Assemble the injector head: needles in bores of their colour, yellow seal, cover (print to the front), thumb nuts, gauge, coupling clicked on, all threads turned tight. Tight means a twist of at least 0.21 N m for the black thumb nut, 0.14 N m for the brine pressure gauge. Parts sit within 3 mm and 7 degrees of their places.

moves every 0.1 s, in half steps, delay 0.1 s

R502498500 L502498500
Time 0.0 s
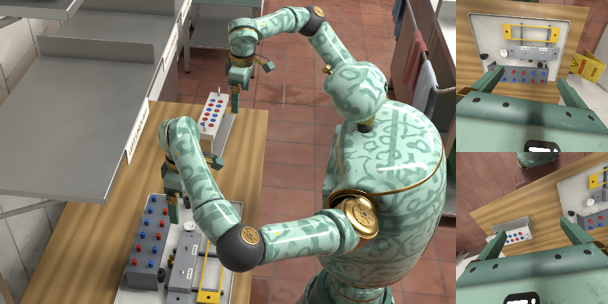C541 R514731572499600500472500404110e567690620 L478740473500600499473499404110e511703412

R502492500 L502492500e506484500
R504478498e506476496 L502478500e514462500
R506462498500500502500e512458492 L504460498500500502500e518442502
R504450498e512450490 L506448498e520434504
R502446500e510448488 L504446500e518436506
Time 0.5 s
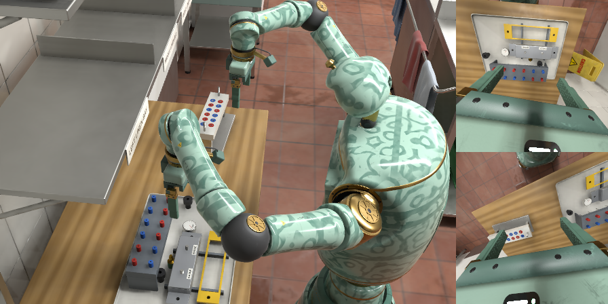C541 R514725572499600501472500404110e569685619 L478734473500600499473499404110e514695413

R498452500e508450488 L498452502e514440508
R498460500e506456490 L498462500e512446506
R498472500e504462494 L498472500e508456504
R500488500500500498500e502478498 Le504474502
L500498500500500500500
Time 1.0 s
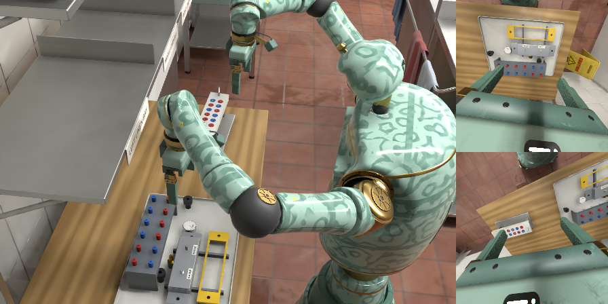C541 R514714572499600501472500404110e571671616 L478723473499600499473499404110e518679414

R498502502
hold
hold
L524496498
L546496495
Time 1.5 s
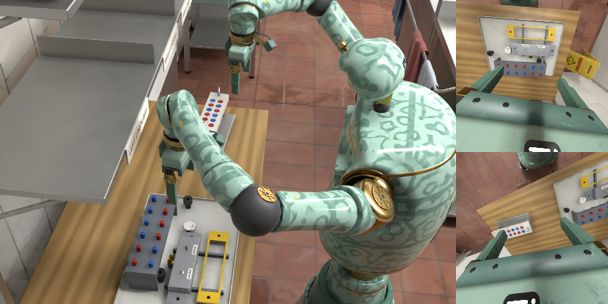C541 R514715572500600501472500404110e571671616 L479723473500600499473499404110e518679414

L566496493
L582494491
L590492491
L592492491
L590494491
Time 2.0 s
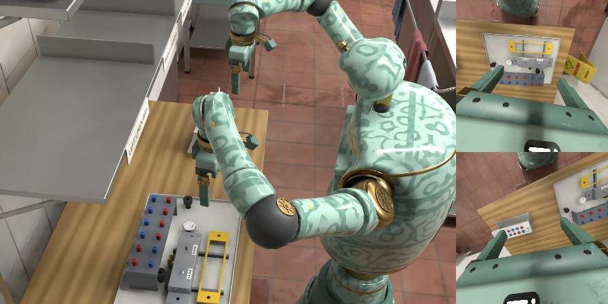C541 R514715572500600500472500404110e571671616 L501722471499600500473500404110e526676404

L586496491
L570496493e532480482
L550496495e546456493
L526496496e536462500
Le516482502
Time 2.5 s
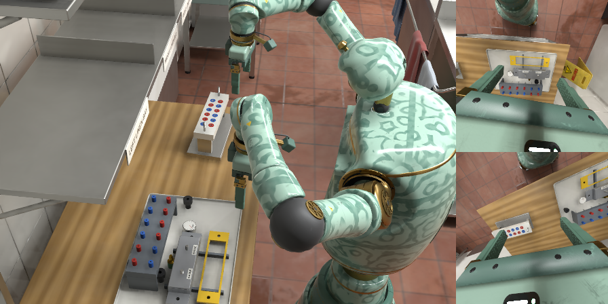C541 R514715572500600500472500404110e571671616 L517721469499600500473500404110e536669400

hold
hold
hold
R502500498
R502500492496502502500
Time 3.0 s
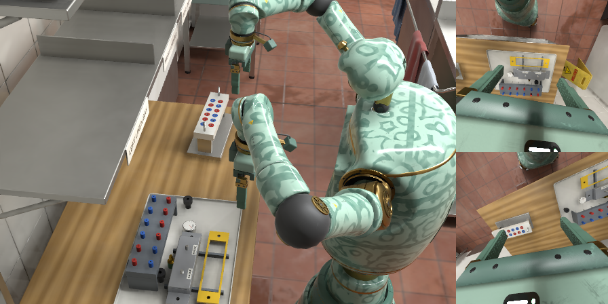C541 R514715572500600501472500404110e571671616 L517721469500600500473500404110e536669400

R500502486492504502500e504502504
R500504480488506500500e502502502
R502506472484508500500e500504504
R502506464480510500500e502506506
R503504454476514500500e502508508
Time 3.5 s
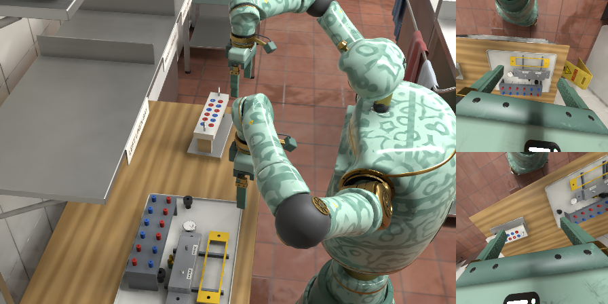C541 R514716567499599490467490406110e571672617 L517721469500600500473500404110e536669400

R505504446470518498500e502512510
R505498440464522496500e504512512
R507492432458526494500e504512512
R507484426454530489500e504512512
R509476420450536481500e504514512
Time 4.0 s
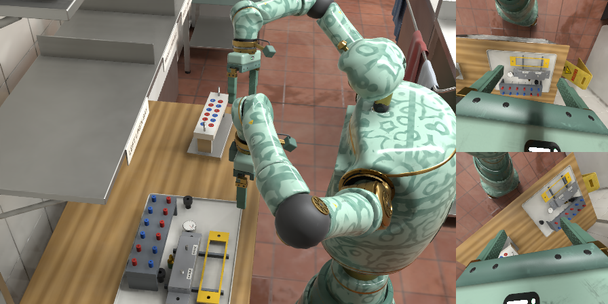C541 R515715548497589455445461426110e572675619 L517721469500600500473500404110e536669400

R507464418444540475500e504518514
R503452420440544469500e506518516
R499440426436550459500e506518516
R493430436433554449500e508520518
R483420448429556439500e508522518
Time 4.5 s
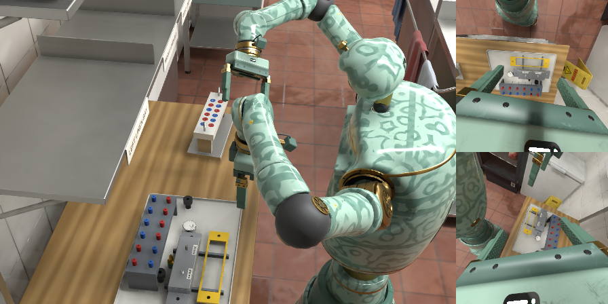C541 R514702527491554416410460484110e573679623 L517721469500600500473500404110e536669400

R470416462427558429500e508520516
R460416482425558421500e508522516
R450424501423558413500e510520516
R440436519423556405500e506522514
R432456537421554399500e504522512
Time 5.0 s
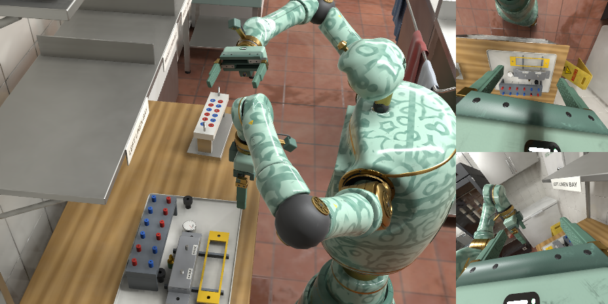C541 R502681524461506408418543538110e575684626 L517721469500600500473500404110e536669400

R429478551419552395500
R431502561419552393500
R439528567419552393500
R449552571421552395500
R465576574425554397500
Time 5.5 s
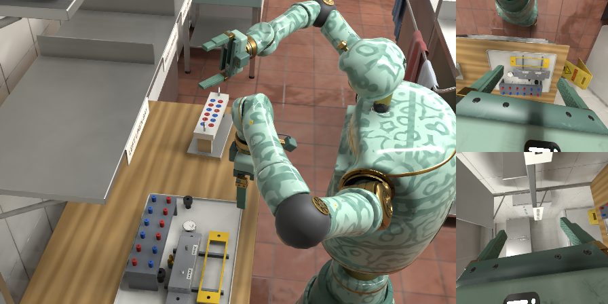C541 R485685541422504438510599493110e577688629 L517721469500600500473500404110e536669400

R485594570429556401500
R505604566435556403500
R525610558441558407500e508506506
R543612552451558411500e506508506
R559608547459558418500e506508506
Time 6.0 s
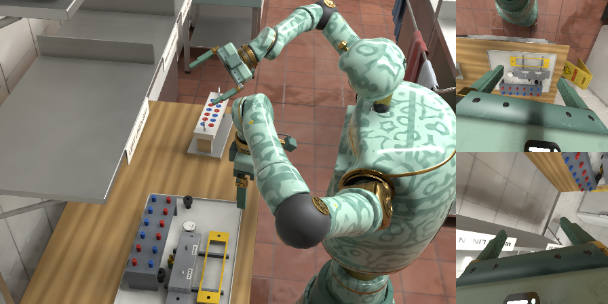C541 R488713558419549468553539425110e579691632 L517721469500600500473500404110e536669400

R576600541467556422500e506510506
R586588535475554426500e504506504
R590576531481550432500e504508504
R592564529489548440500e504508504
R590552525495544446500e504504504
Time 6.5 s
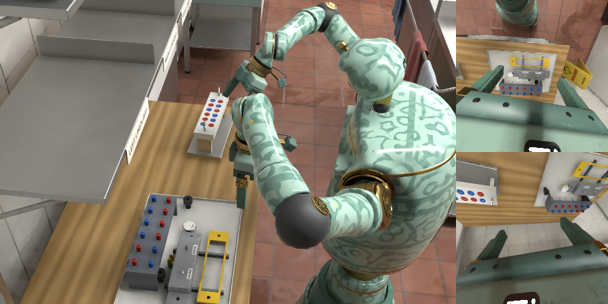C541 R509734567449584483522494403110e581693633 L517721469500600500473500404110e536669400

R586540523499538450500e502502502
R580530521500532456500e502502500
R572522519504528462500e502502502
R564516519506524468500e502508504
R554510517506520472500e502506504
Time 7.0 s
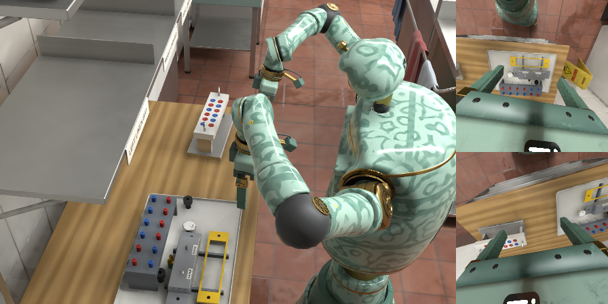C541 R530744572483598495486492401110e582695634 L517721469500600500473500404110e536669400

R546506513504516478500e502500500
R536504510504512482500e502498500
R526502508504508488500e502502502
R516500504504506492500e496502498
R508500502
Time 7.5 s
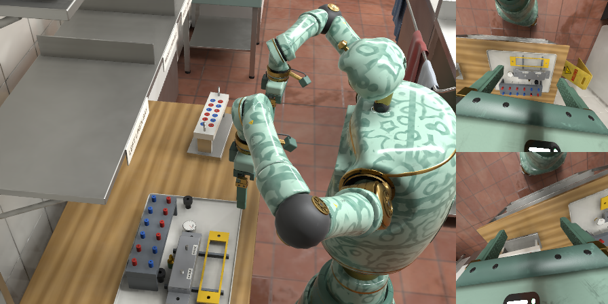C541 R541745575499600500472500404110e583696635 L517721469500600500473500404110e536669400

R504500500500500498500
hold
hold
hold
B502505503
B506516509
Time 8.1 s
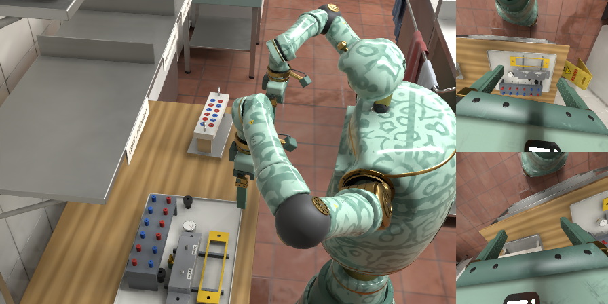C541 R541745575500600500472500404110e582696634 L517721469500600500473500404110e536669399

B511530516
B516542522
B519550526
B520554529
B520554530
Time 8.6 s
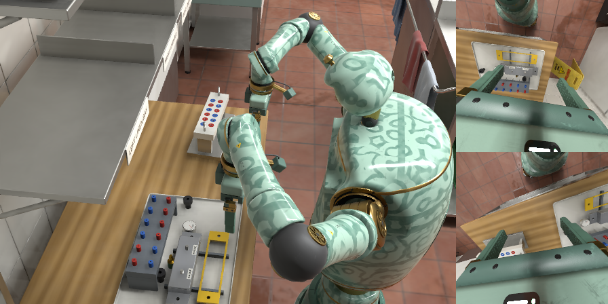C541 R522745552500600500479500402110e557696611 L507721444500600500480500402110e531669373

B519552528
B517546524
B513536519
B509523513
L506496508498500500500 B504510506
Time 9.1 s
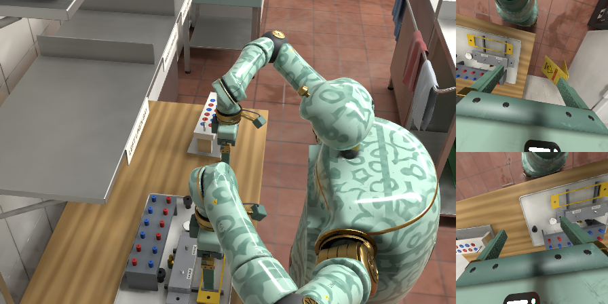C541 R503745522500600500489500401110e534696587 L497721412500600500489500401110e529669347

hold
hold
hold
hold
hold
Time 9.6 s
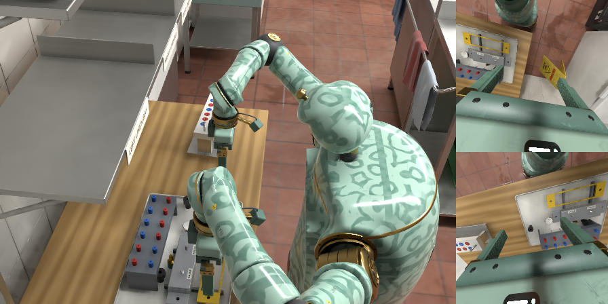C541 R503745521500600500489500401110e534696587 L498721412500600499490499401110e529669347

hold
hold
hold
hold
R478510500500500500486
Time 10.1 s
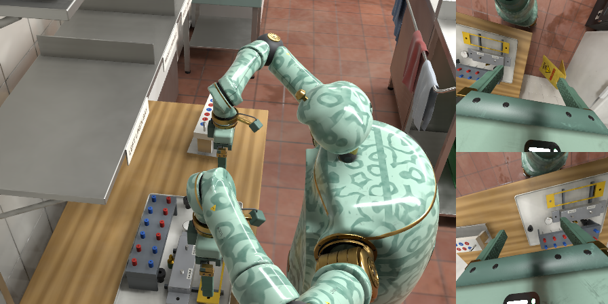C541 R503745521500600500489500401110e534696587 L497721412500600499490499401110e529669347

R450524501500500500463
R428536501
R412542501500500502473
R406544501
R406544501500500504478
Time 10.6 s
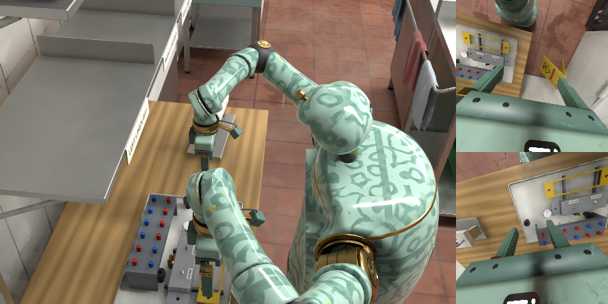C541 R485754521500600500489500401050e525703581 L497721412500600499490499401110e529669347

R406544501
R410544499502500502495
R432538491
R456530482500500504500
R478514486
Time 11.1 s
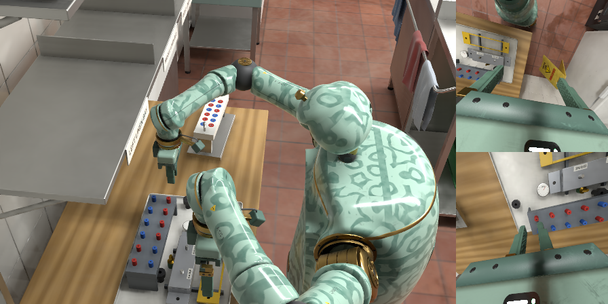C541 R464765520500600501489501401023e514710571 L497721412500600499490499401110e529669347

hold
hold
hold
R500526500
R502552500500502498500
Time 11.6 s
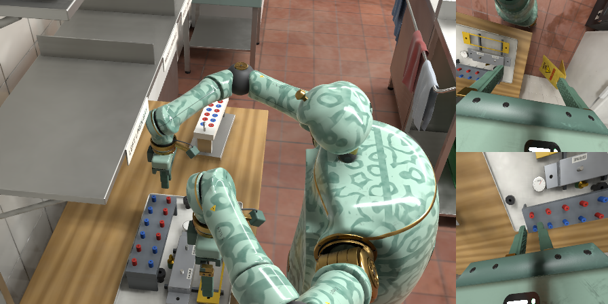C541 R462767519499600501489500401023e514711571 L497721412500600499490499401110e529669347

R502564500
R502564500
R502554500e502540498
R502542500
R502522500
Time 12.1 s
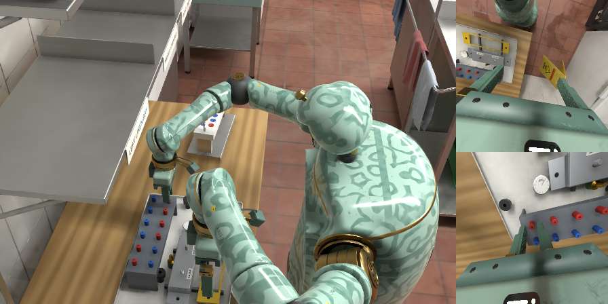C541 R462782519500600501488501401023e514720570 L497721412500600499490499401110e529669347

R502506500
hold
hold
R500498500502500500486
hold
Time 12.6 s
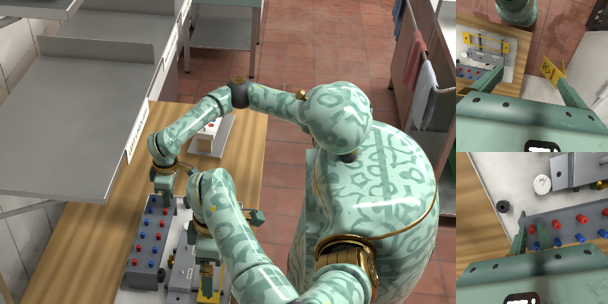C541 R462785519500600501488501401023e514722570 L497721412500600499490499401110e529669347

R500500500500500500500
hold
R502496500
R502472500
R500444500
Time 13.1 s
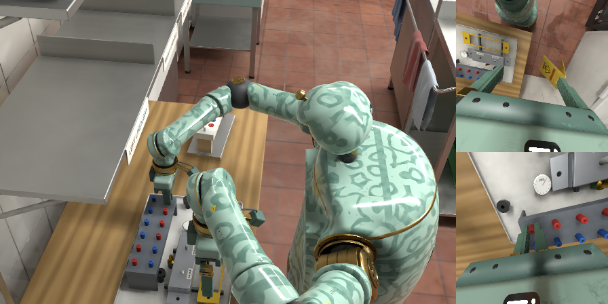C541 R462784519500600501488501401012e514722570 L497721412500600499490499401110e529669347

R500424500
R504418500
R508428510
R514446528
R527470556
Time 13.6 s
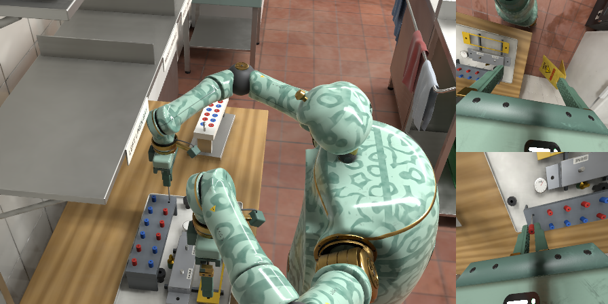C541 R463765521499600501488501401012e515711571 L497721412500600499490499401110e529669347

R541488582
R547496597
R547496599
R547494599
R547490599500502500500
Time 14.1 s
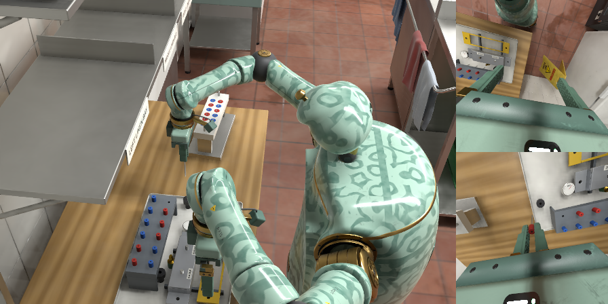C541 R475762544499600501488501401012e531710587 L497721412500600499490500401110e529669347

R547486599500504500500
R547482597500506500500
R547480597500506500500
R547478597502506498500
R545478597502506498500
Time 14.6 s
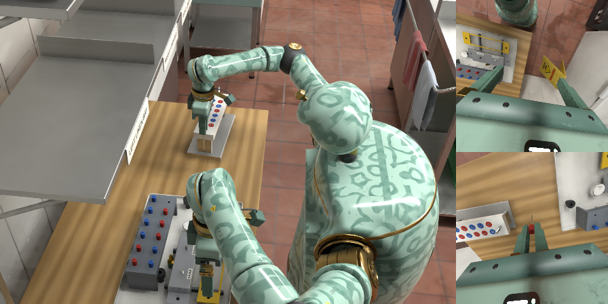C541 R489757574499600501483501401012e557710599 L497721412500600500490500401110e529669347

R543480592500506500500
R537484576500506500500
R527488556
R514492530502502500500
hold
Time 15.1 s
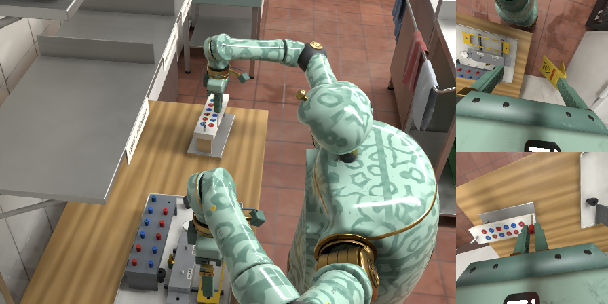C541 R498753592499600500479500402012e569710601 L497721412500600499490499401110e529669347

hold
hold
R500500522
R499498548
R501498570
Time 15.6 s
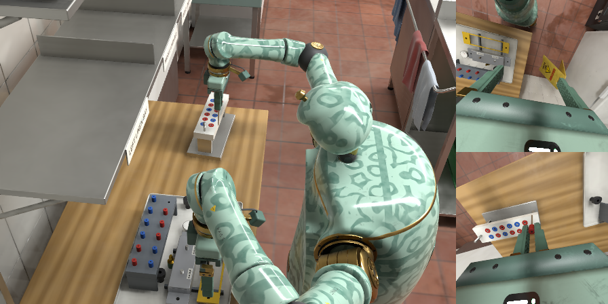C541 R498753595500600501479501402012e569710601 L497721412500600499490499401110e529669347

R501498584
R501498590502500498500
R501500594
R501500594
R501498594
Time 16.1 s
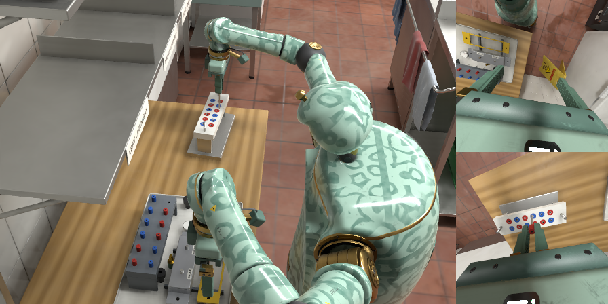C541 R498753621501600501479501402012e567711600 L497721412500600499490499401110e529669347

R499498586
R499502572
R499514546504502500500
R500524522
R502518508
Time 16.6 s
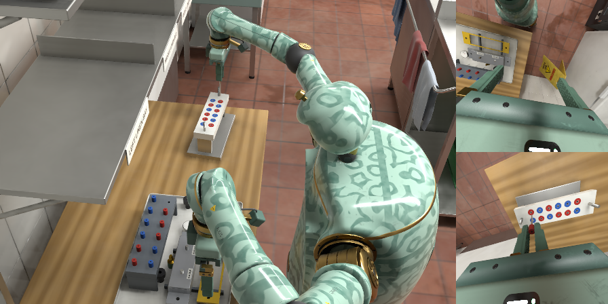C541 R499756637502600501478502402012e560711599 L497721412500600499490499401110e529669347

hold
hold
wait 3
R500498498
hold
hold
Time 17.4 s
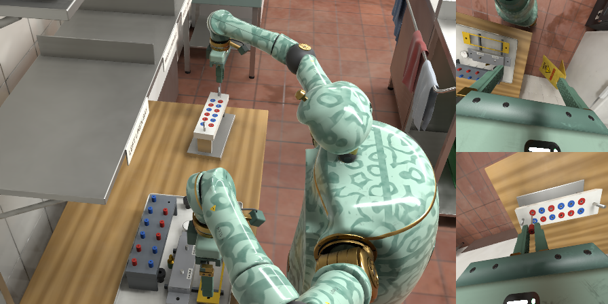C541 R499757637502600502478502402012e560711599 L497721412500600499490499401110e529669347

hold
R502504500
R502512498
R502516498
R502516498
R502518500
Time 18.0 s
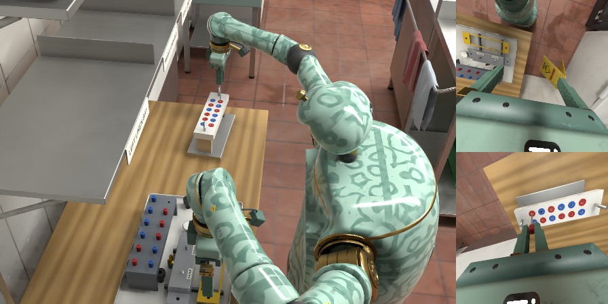C541 R499759637502600502478502402012e561712600 L497721412500600499490499401110e529669347

R502520500
R502530500
R502540500498500502500
R500548500
R500548502
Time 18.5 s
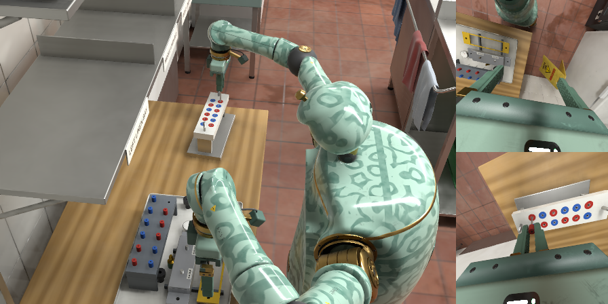C541 R499768637501600501478501402012e562714600 L497721412500600499490499401110e529669347

R500546500
R502540500
R502524500
hold
hold
